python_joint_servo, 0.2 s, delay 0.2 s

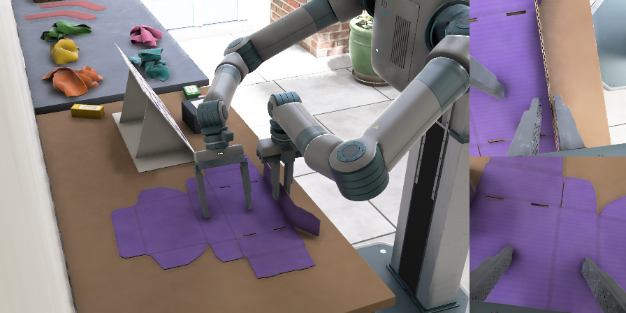R joints 57 21 -79 86 76 -60 -33, 599 52 19, 0 51 -86, 100 1 0, 110. L joints 66 29 -91 119 65 -89 1, 456 76 57, 0 -1 -100, -100 -1 0, 20. Torso joints 760. Base. Camera 937 1271 959, -24 -82 -52, -96 29 -1
right.servo_j([1.000, 0.371, -1.372, 1.504, 1.324, -1.041, -0.568])
right.gripper.move(0.110)
left.servo_j([1.153, 0.500, -1.592, 2.077, 1.137, -1.546, 0.020])
left.gripper.move(0.020)
torso.move(0.760)
base.move(0.000, 0.000, 0.000)

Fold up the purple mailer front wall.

right.servo_j([0.987, 0.364, -1.384, 1.490, 1.305, -1.032, -0.568])
left.servo_j([1.151, 0.493, -1.596, 2.081, 1.135, -1.555, 0.030])
left.gripper.move(0.000)
torso.move(0.759)
